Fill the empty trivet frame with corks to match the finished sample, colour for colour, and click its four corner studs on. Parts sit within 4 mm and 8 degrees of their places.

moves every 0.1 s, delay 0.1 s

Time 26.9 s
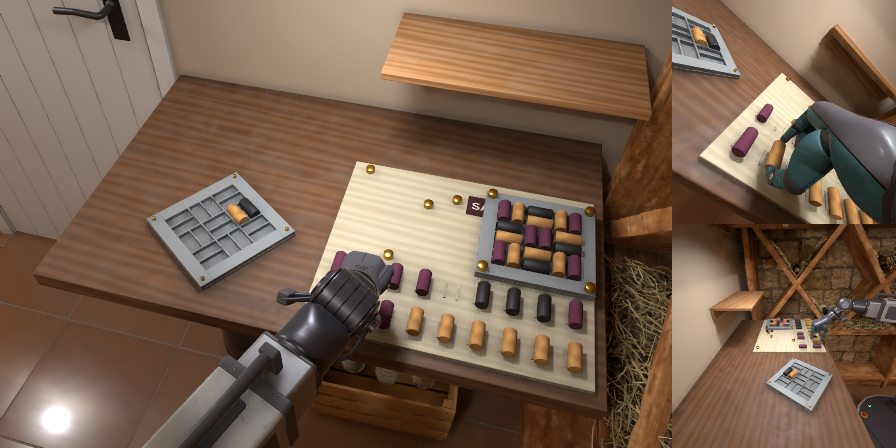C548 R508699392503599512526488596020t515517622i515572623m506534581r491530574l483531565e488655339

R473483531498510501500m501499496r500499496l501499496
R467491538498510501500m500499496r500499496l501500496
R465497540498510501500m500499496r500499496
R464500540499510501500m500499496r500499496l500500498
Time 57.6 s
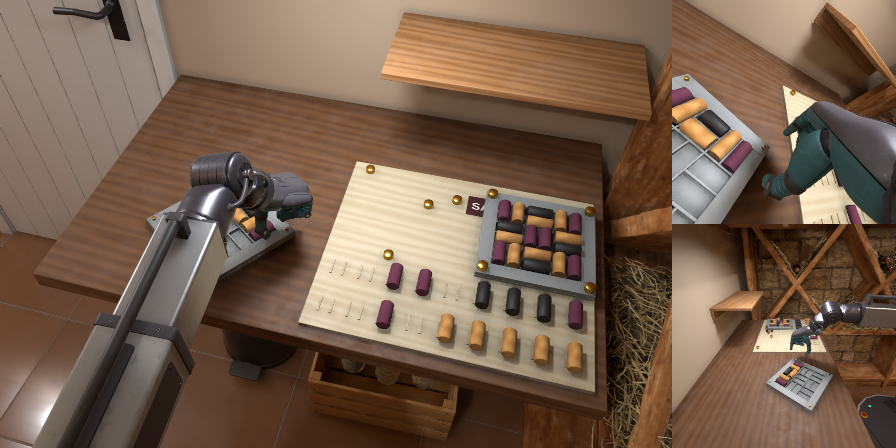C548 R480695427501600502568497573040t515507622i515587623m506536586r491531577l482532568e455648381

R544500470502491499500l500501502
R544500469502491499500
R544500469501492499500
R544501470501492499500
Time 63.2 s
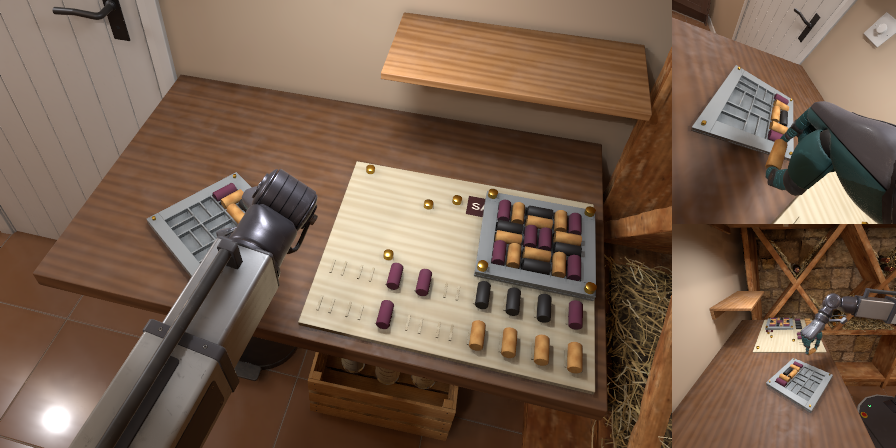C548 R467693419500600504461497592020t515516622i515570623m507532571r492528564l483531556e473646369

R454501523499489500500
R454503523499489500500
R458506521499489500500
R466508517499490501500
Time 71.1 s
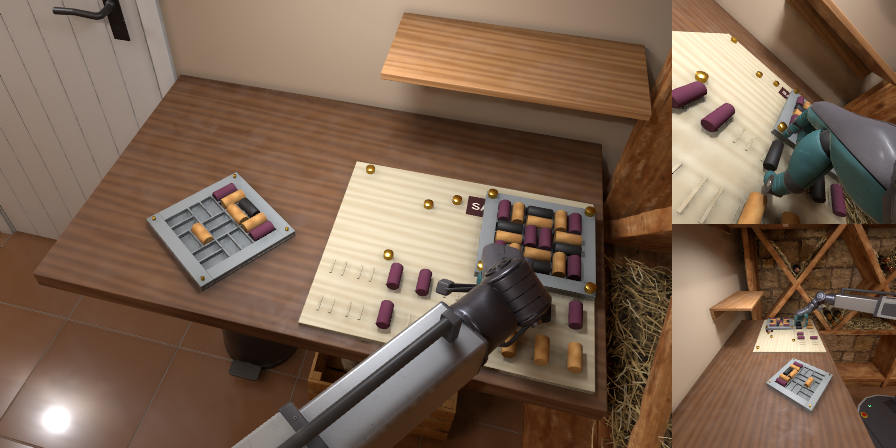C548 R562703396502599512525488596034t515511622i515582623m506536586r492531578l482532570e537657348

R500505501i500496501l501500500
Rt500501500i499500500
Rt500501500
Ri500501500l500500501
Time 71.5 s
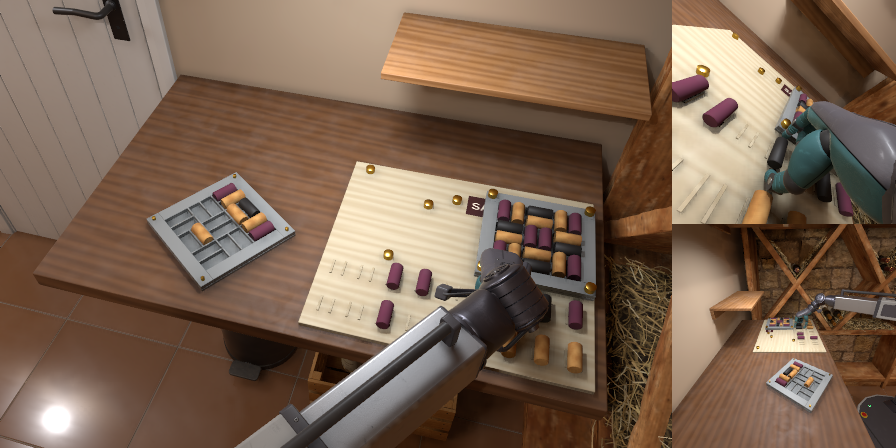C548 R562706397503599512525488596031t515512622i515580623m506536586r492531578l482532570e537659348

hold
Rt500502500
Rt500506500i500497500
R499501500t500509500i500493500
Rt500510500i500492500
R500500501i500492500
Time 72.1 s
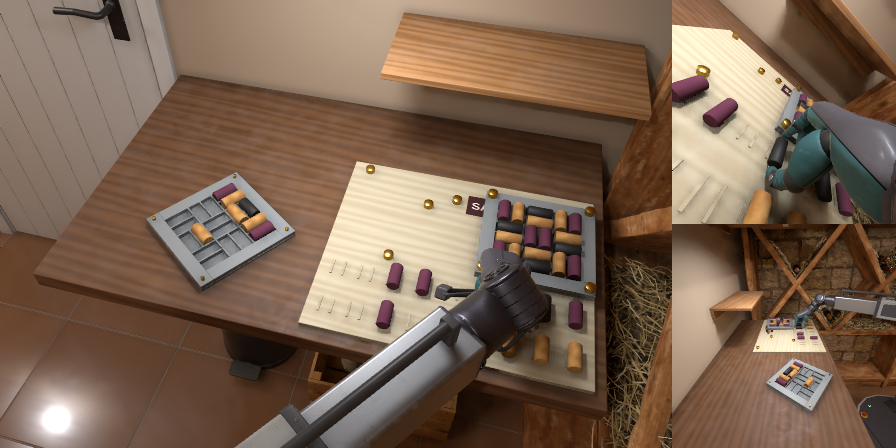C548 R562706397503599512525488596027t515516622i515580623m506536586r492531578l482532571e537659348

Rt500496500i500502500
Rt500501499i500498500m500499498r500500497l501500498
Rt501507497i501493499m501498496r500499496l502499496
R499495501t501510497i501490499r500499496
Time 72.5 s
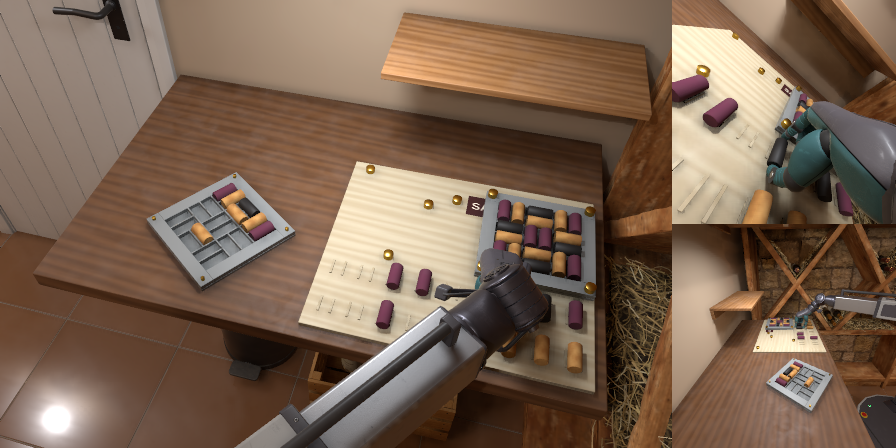C548 R562706396503599512525488596023t515519623i515577623m506536586r492531578l482532570e537659348

R499484501t501516497i501484498m500498496r500499496l502499496
R493476502499498499500m500498496r500499496l502499496
R481473505499494499500m500498496r500499496l501499496
R467477509499491500500m500499496r500499496l501499496
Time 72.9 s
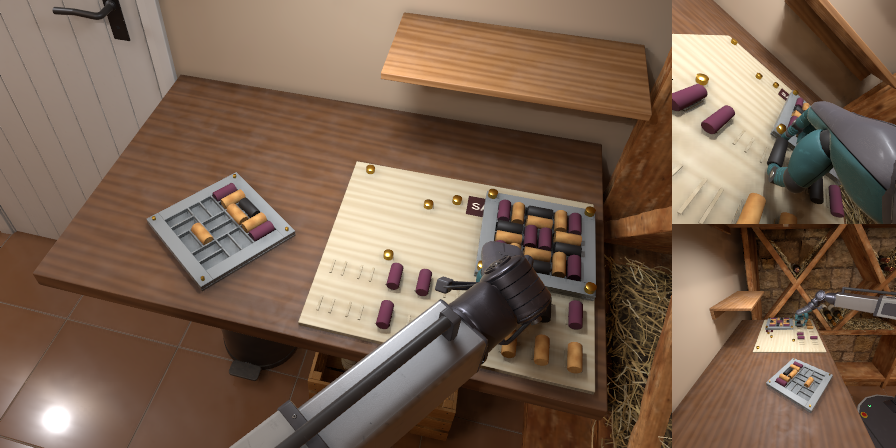C548 R561700397503599511524488596019t515520622i515574623m506534581r492530573l483530565e536654348

R456486512499490500500m500499496r500499496
R450494514498490500500m500499496r500499496l501500498
R447498514498489500500m500499496r500499496l500501498
R447499514499489500500m500499496r500499496
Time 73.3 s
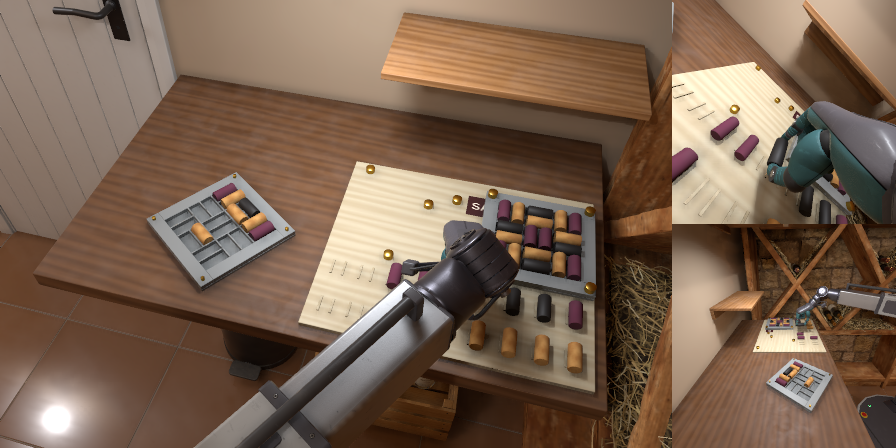C548 R544693401502599510511490599018t515520622i515574623m507532576r492529570l484529560e525648351

R448500514499490500500
R447500514499490500500m500500497r500500497l500501499
R448500514499490501500
R448500514498490501500
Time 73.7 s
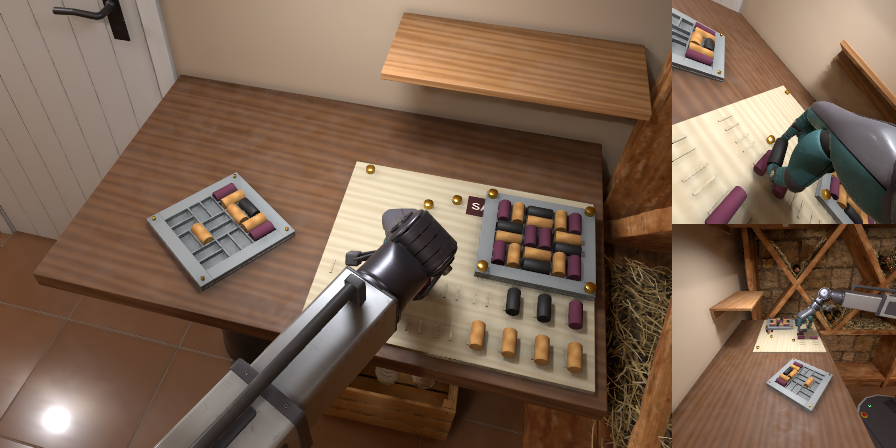C548 R524693406502600509497492600017t515520622i515574623m507531573r492528567l483530558e509648356

R448500514498489500500m500501498r500501497l501500499
R448500514499489500500
R448500514499490501500
R448500514499490501500
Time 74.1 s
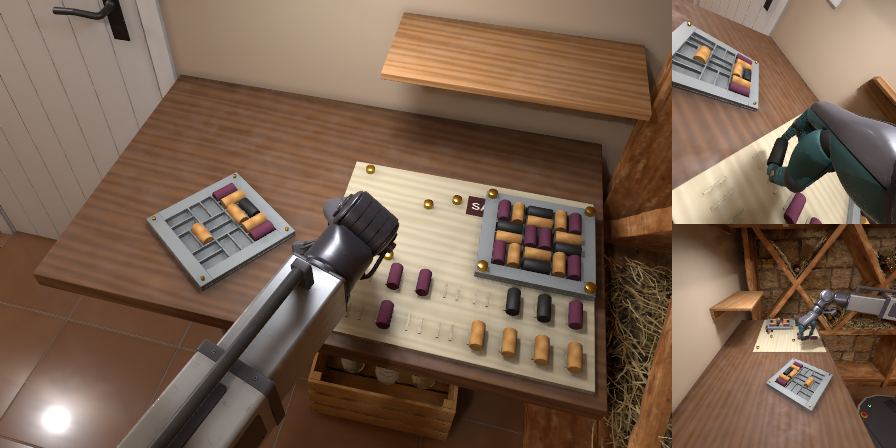C548 R499693412501600506480494598018t515520622i515574623m507532570r492529564l483531556e494647362

R448500514499490500500
R448501514499490500500
R448501514498490501500
R448500514498490501500
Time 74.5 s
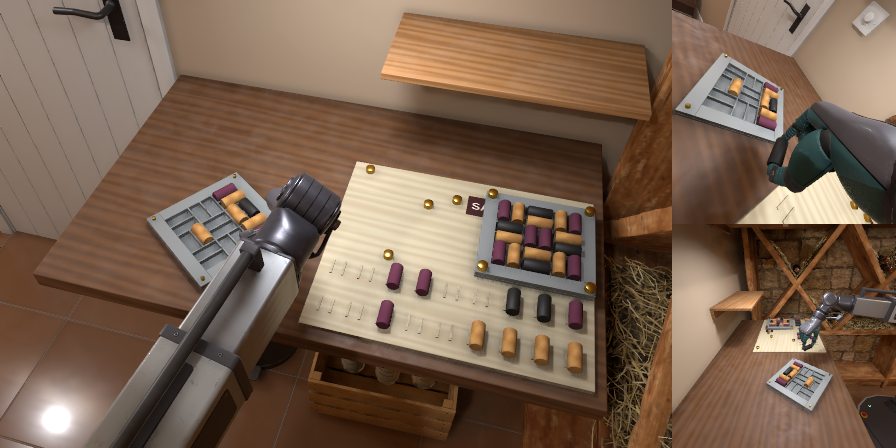C548 R477693418501600505466496594018t515520622i515574623m507532570r493529564l483531556e478647369

R449500513499490500500
R449501513499490500500
R449502513499490501500
R452504513499489501500
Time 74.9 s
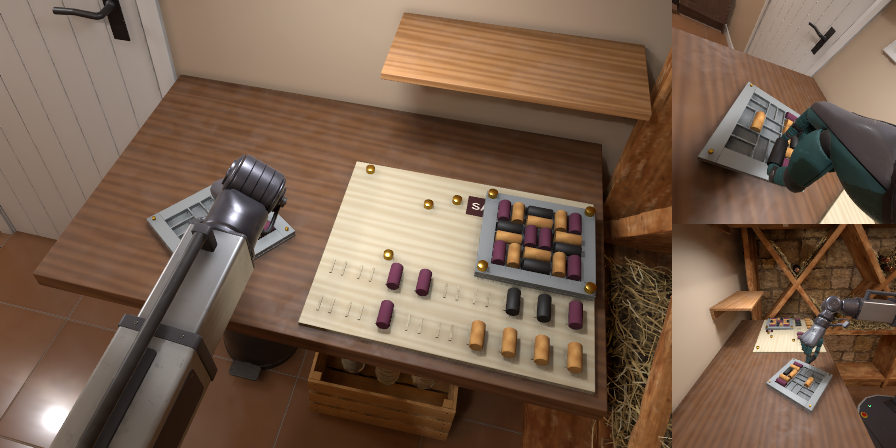C548 R454693423501600502453498588018t515520622i515574623m507532570r493529564l483531556e463646376

R458507512499490500500
R468509509499491500500
R481511505499493501500
R491509503499496501500
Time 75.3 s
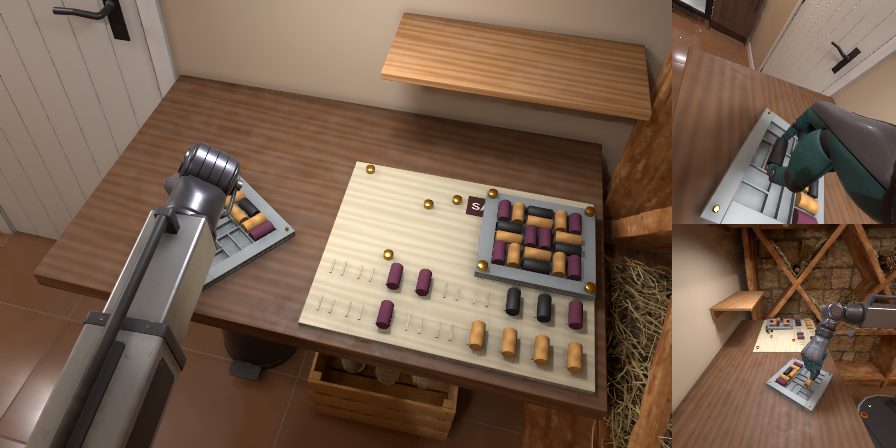C548 R437695428501600501441500581018t515520622i515574623m507532570r493529564l483531556e450648383

hold
hold
R501500500
hold
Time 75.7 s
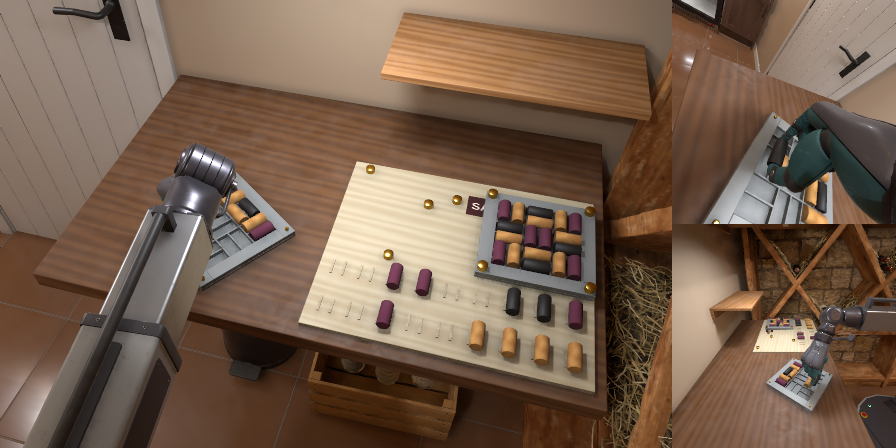C548 R434698428500600500437500578018t515520622i515574623m507532570r493529564l483531556e449650385

hold
Rt500515497
R502500500
hold
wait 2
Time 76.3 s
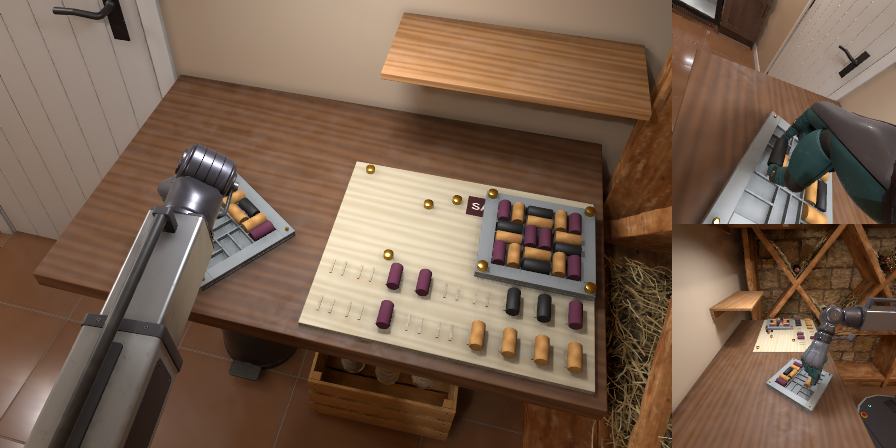C548 R434698428500600500437500578018t514520622i515574623m507532570r493529564l483531556e449650385

R501507499
R501513498500501500500
R501514499
R501512500
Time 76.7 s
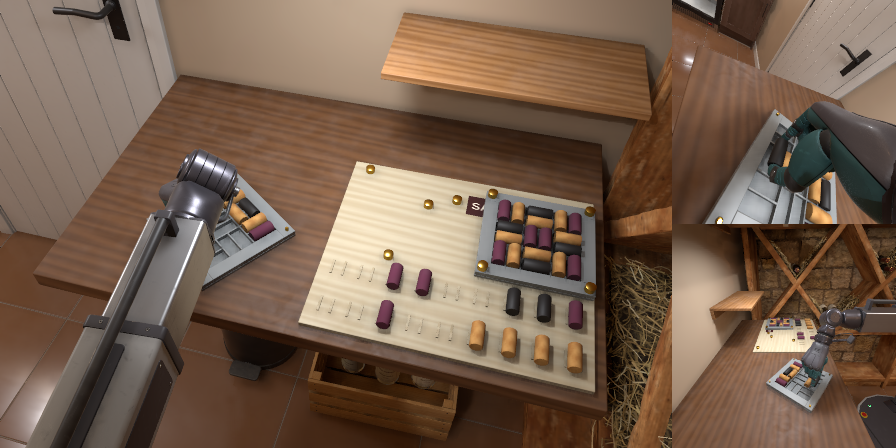C548 R434701428500600499438500578018t514520622i515574623m507532570r493529564l483531556e449652384

R501510500
R501507500
hold
hold
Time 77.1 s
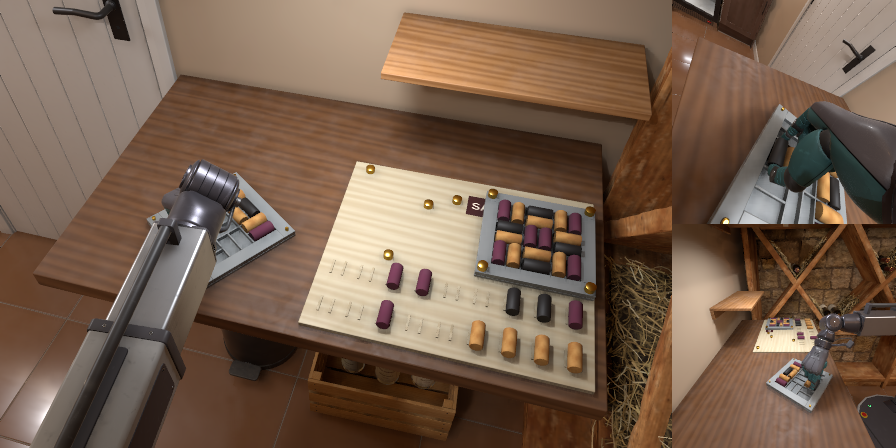C548 R434705428500600500438500579018t514520622i515574623m507532570r493529564l483531556e450656384

hold
Rt501508499i501493500r500500499
R500501500t500499500i500499500r500500501
Ri500501500r499500500
Rt500499500r500500499
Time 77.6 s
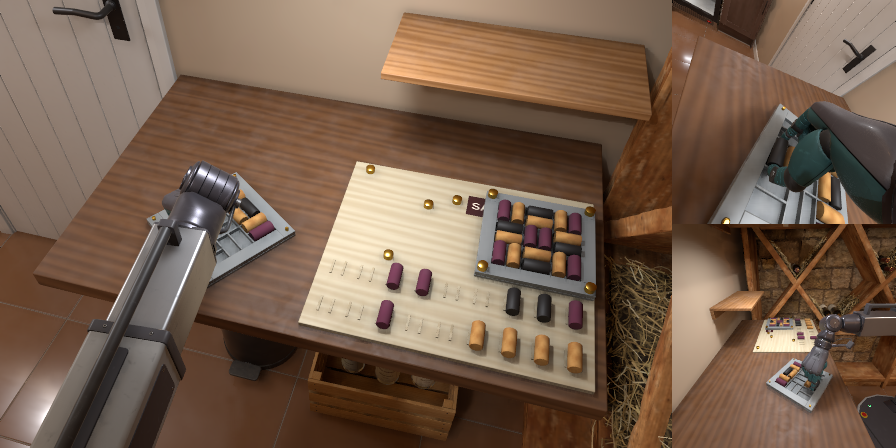C548 R434706428500600500438500579020t514519622i515576623m507532570r493529565l483531556e450656384

Rr500500499
Rt500499500i500501500
Rt500495500i500505500m500500501r500500501l500500501
R501498501t500493500i500508500m500500503r499501505l500500506
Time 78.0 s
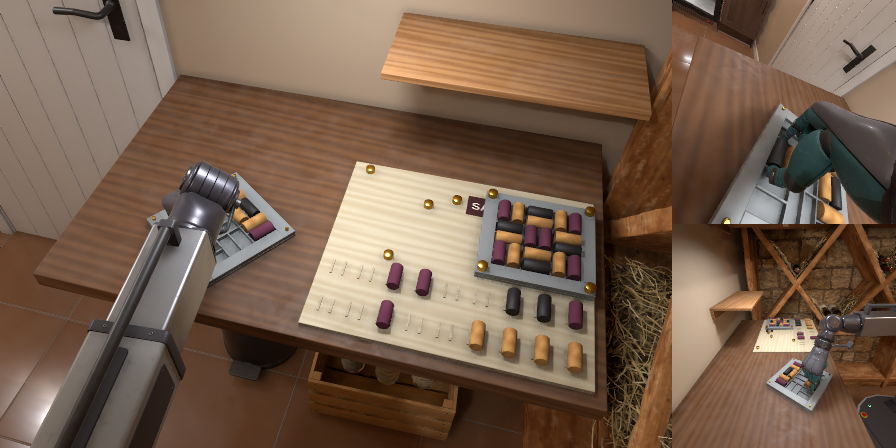C548 R434706428500600500438500579022t514518622i515577623m507532570r493529564l483531556e449656384

R501489501t501491499i500509499m500502511r499501506l500499507
R503480500500501500500t501493499m500502509l499501509
R515478494501504500500m500502509r500500506l499501505
R529481488501508500500m499502508r500500505l500501504
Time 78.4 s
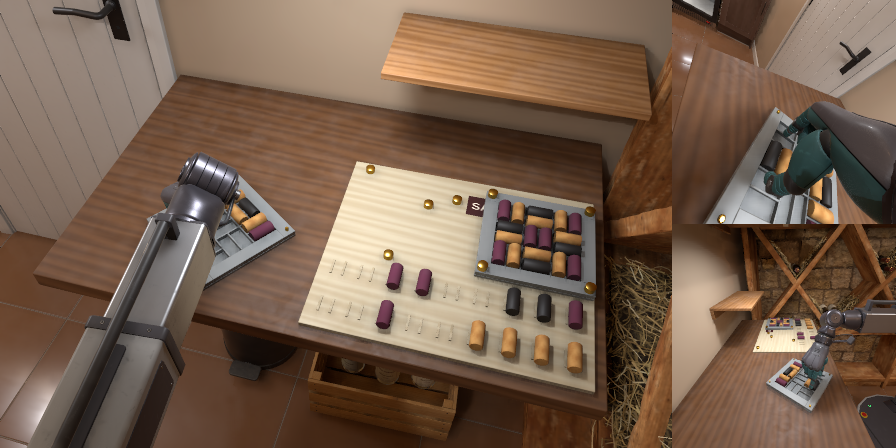C548 R435700427500600500439500579036t515509622i515587623m507534579r492530571l482530564e450652384

R540488484501510501500m499502507
R547495482501510500500r499502504l500501505
R550499481501510500500m500501502
R550500481501510500500l500501502
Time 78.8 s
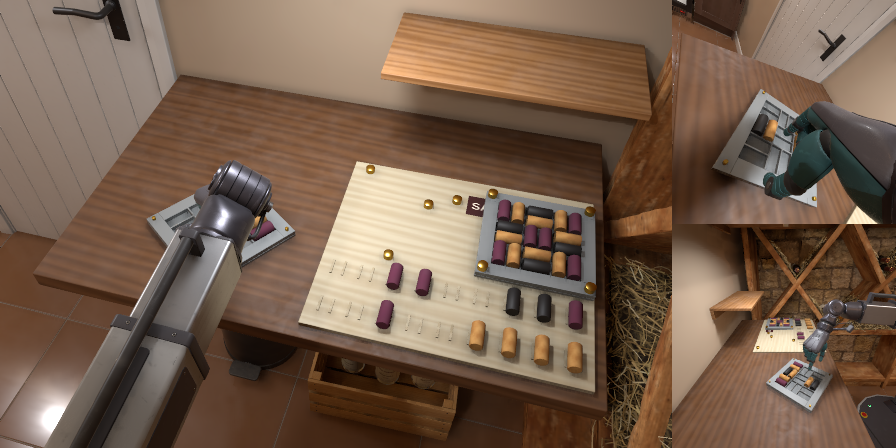C548 R453696420500600502451498587038t515508622i515587623m506536586r492530577l482531568e460648375

R549500481501510500500l500501502
R549500481501510500500
R550500481501510500500
R549501481501510499500
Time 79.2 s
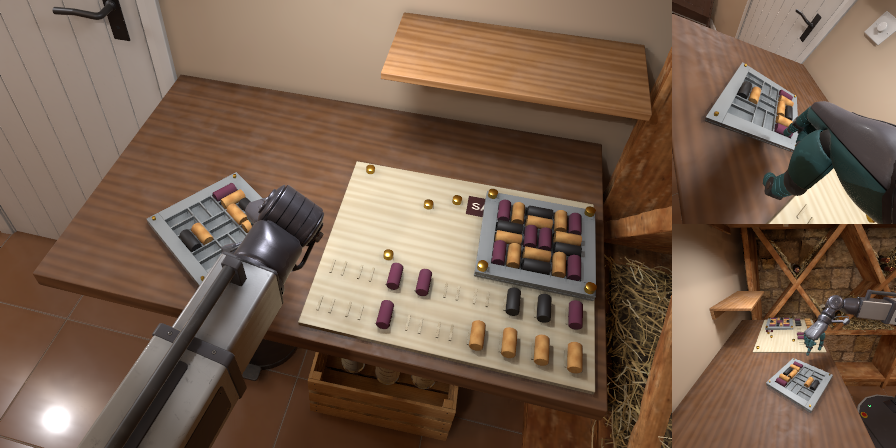C548 R471695413499600504463496593038t515508622i515587623m506536586r491532579l482532570e475649364

R548501481501510499500
R549500481501510500500
R549500481501510500500
R549500482501510499500
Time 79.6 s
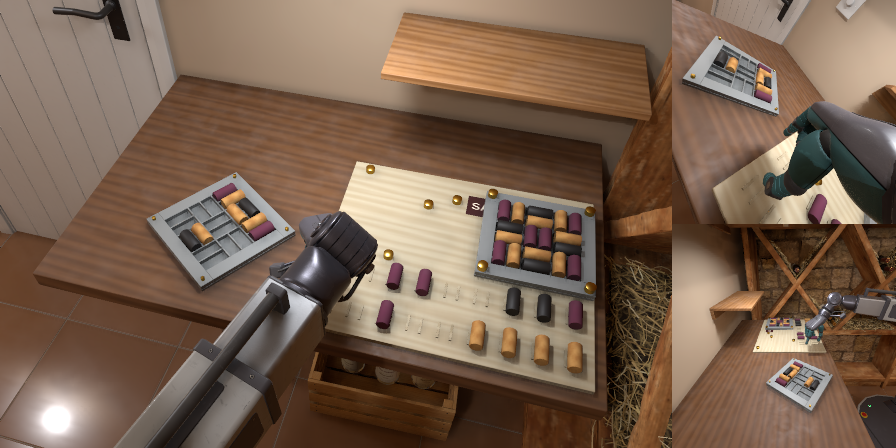C548 R495695403499600506479494598038t515508622i515587623m506536586r491532579l482532570e489649355

R548500482501510499500
R549501481501510500500
R549501481501510500500
R549500481501510499500
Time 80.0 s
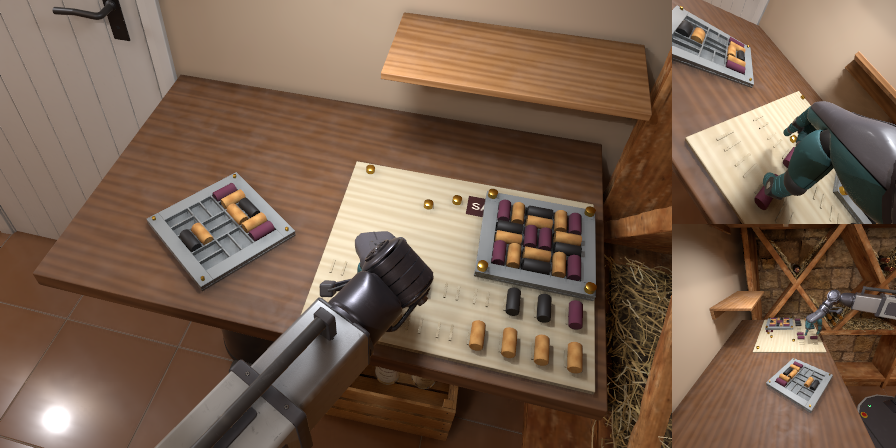C548 R516695395500600509493491599038t515508622i515587623m506536586r491532579l482532570e503650346

R549500481500510499500
R549501481500510500500
R548501482501510500500
R547502482501510500500
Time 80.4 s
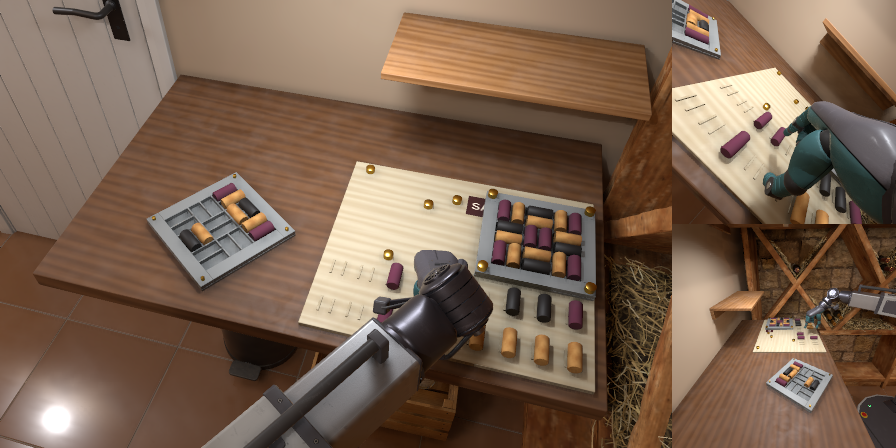C548 R537696386501600510508490599038t515508622i515587623m506536586r491532579l482532570e517650339

R542503484501510500500
R537505486501510499500
R525507490501508499500
R515508495501506499500
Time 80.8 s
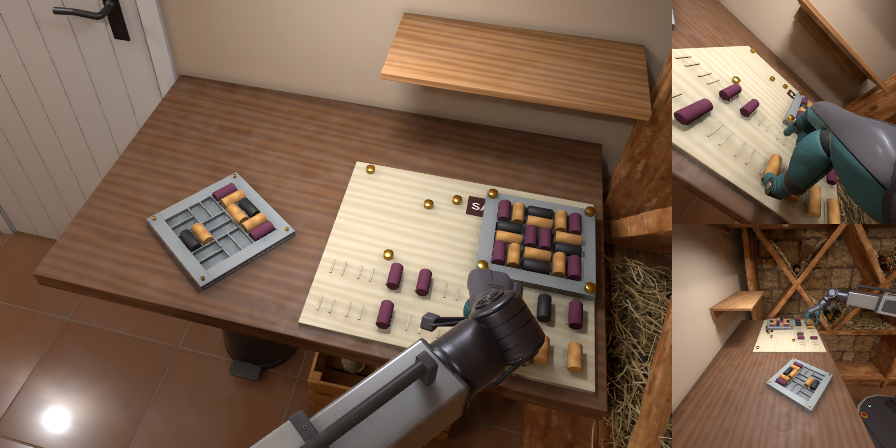C548 R555697379502599512522488597038t515508622i515587623m506536586r491532579l482532570e529652332

R506505499
hold
R499500501499500500500
hold
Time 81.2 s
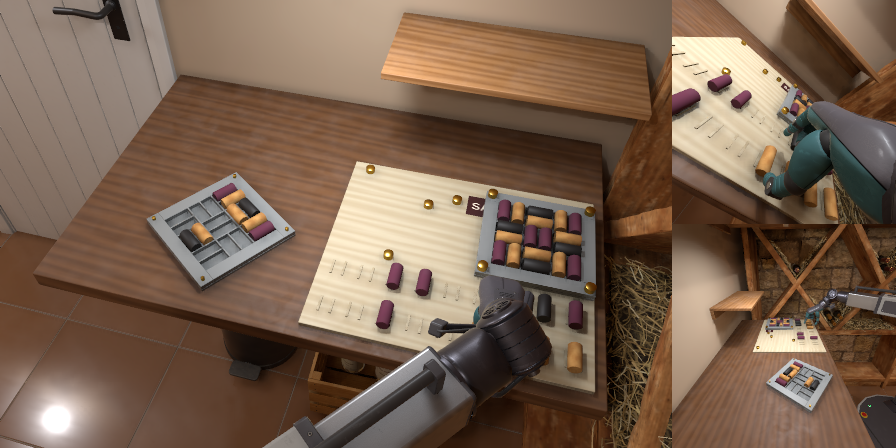C548 R557699378503599512526487596038t515508622i515587623m506536586r491532579l482532570e531654331

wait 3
R499500501
hold
R499500501
hold
hold
R499507501t500502500i500496500
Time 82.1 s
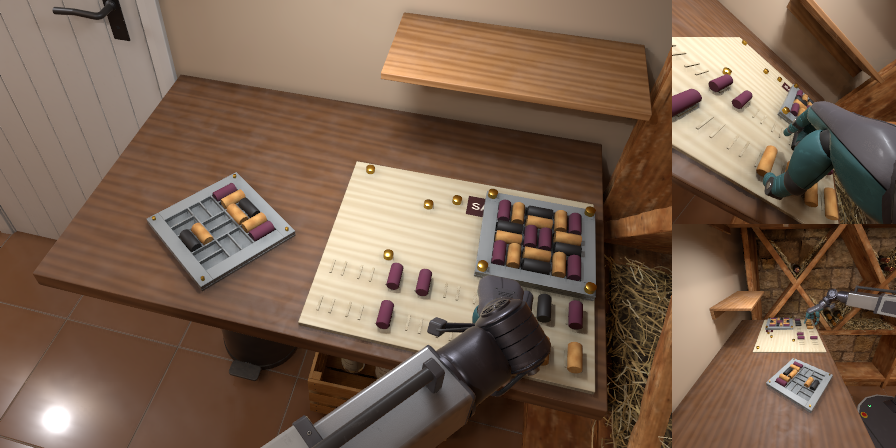C548 R557699378503599512526488596038t515508622i515587623m506536586r491532579l482532570e531654331

R498514501t500505500i500492500
R499515501t500509500i500489500
R500512501t500509500i500489500
R500508501t500507500i500489500
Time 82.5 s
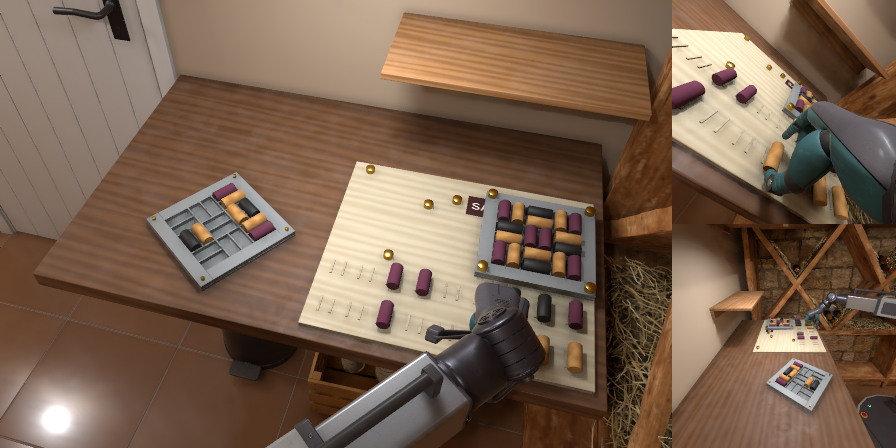C548 R557704378503599512525488596028t515514622i515578623m506536587r491532579l482532570e531657331

R499504501t500505500i500489500
Rt500495500i500501500
Rt501500500i501497500m500500499r500499498l501500499
Rt501507499i501493499m500498496r500499496l501499496
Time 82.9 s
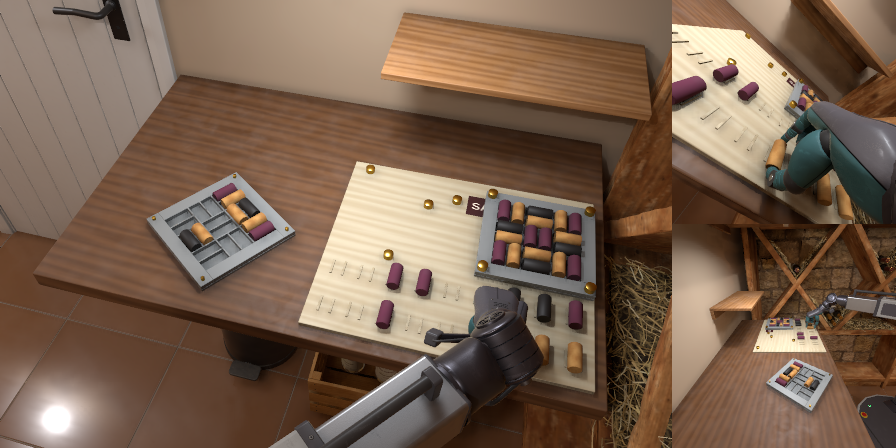C548 R557706378503599512526488596025t515515622i515573623m506536587r491532579l482532570e531659331

R500499501t501514498i501484498l502499496
R500490501i501486498m500498496r500499496l502499496
R497479502t501513498m500498496r500499496l502499496
R487473507500503500500t501514498i502487498m500498496r500499496l501499496
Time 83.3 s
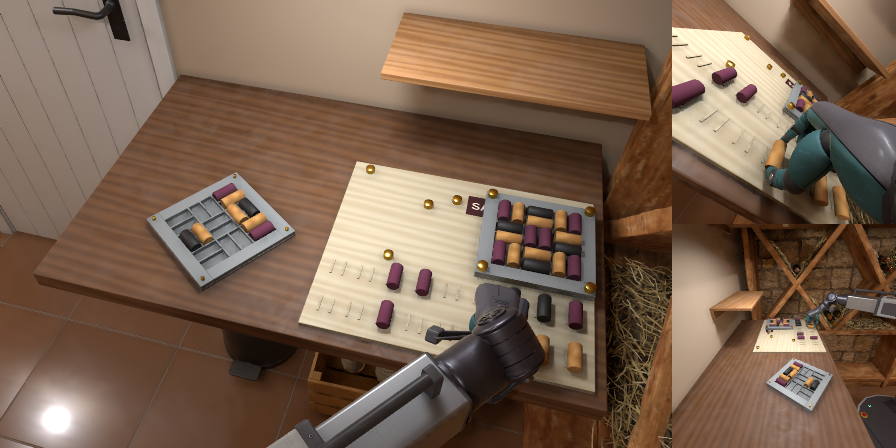C548 R557703378503599512526488596021t515516622i515570623m506534582r491530575l483531565e531658331

R474474513499505500500m500499496r500499496l501499496
R461482519499507501500m501499496r500499496l500500497
R452490524499507501500m501499496r500499496l500500497
R449497525499507501500m500499496r500499496
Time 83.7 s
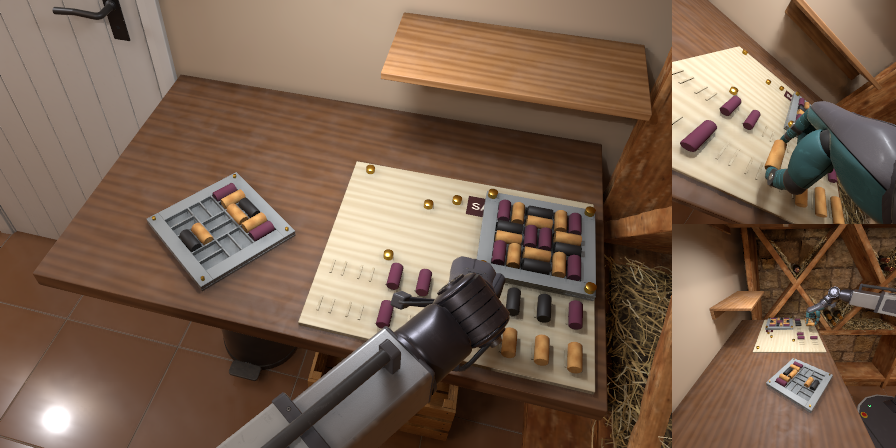C548 R544693384503599510533489594020t515516622i515570623m507533578r491529571l484530560e520649335

R449499525499506501500m500499496r500499496l500500498
R449500526499506501500m500500496r500500496l500501498
R449501526499506501500
R449501525499507501500m500500497r500500497
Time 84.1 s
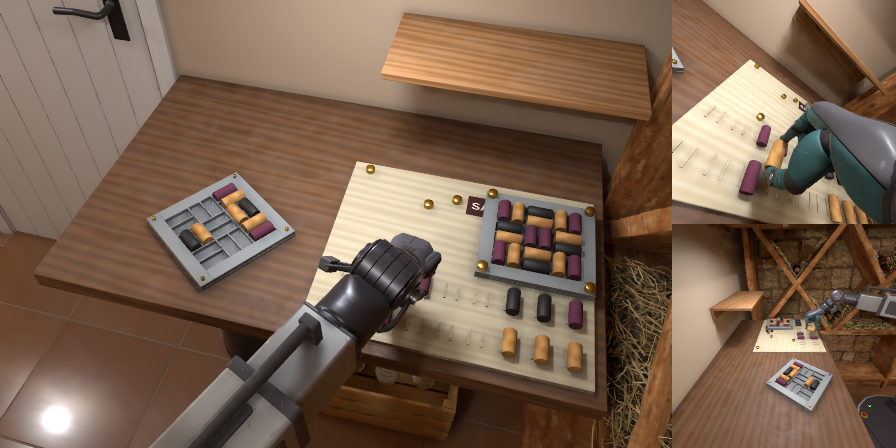C548 R522693395503600508542491590020t515516622i515570623m507532573r492528567l483531557e499648344

R449500525499507501500t500515497m500500497r500500497
R449500525498506501500
R449500525498506501500
R449500525499506501500
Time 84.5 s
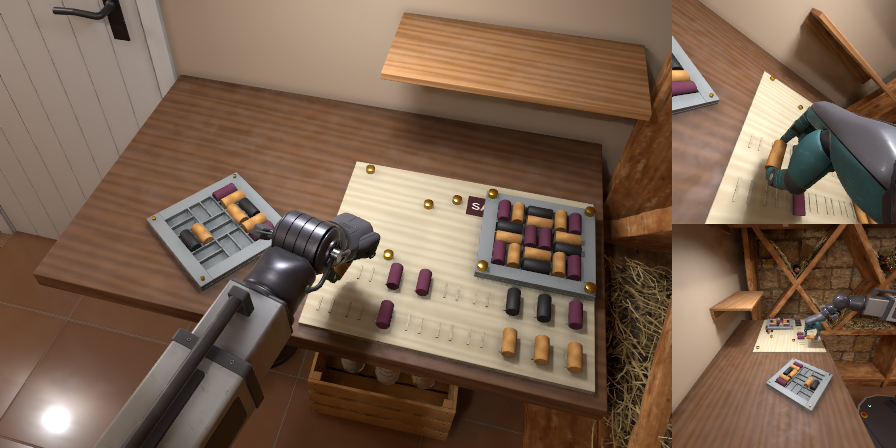C548 R503693404503600506550493586020t514516622i515570623m507532570r492528565l483531556e479648353

R450501525499506502500
R449501525499507502500
R449501525499507501500
R449500525499506501500
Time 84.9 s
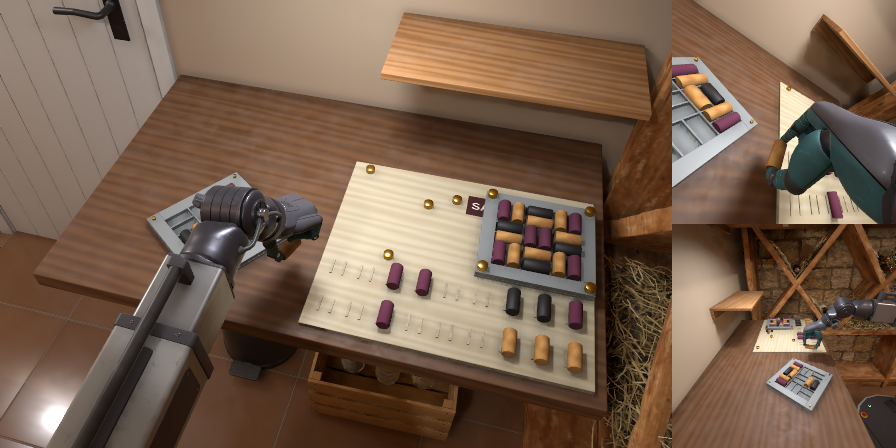C548 R479693415502600504560495580020t514516622i515570623m507532570r492528565l483531556e459647364

R449500525499506501500
R450500525499507501500
R450501525498507501500
R450502525498506501500
